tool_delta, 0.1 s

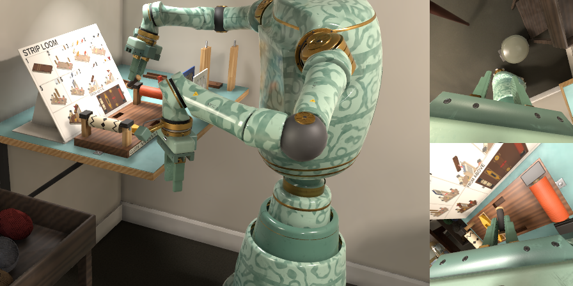R -217 590 1819, -27 94 -20, 71 33 63, 14. L -49 617 1171, 0 100 0, -40 0 91, 43. Base. Camera 741, 3 40 91, 100 -7 0

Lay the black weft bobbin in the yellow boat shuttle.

R467470524496519478486 L500500500500500500500 B500500500
